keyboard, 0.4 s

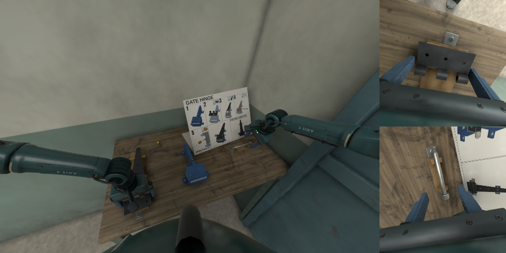R 324 492 477, -10 94 32, -31 -34 89, 60. L -209 544 207, 0 100 1, -94 0 -34, 110. Base. Camera 569, 0 64 77, 100 0 0

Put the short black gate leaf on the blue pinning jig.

L> x40
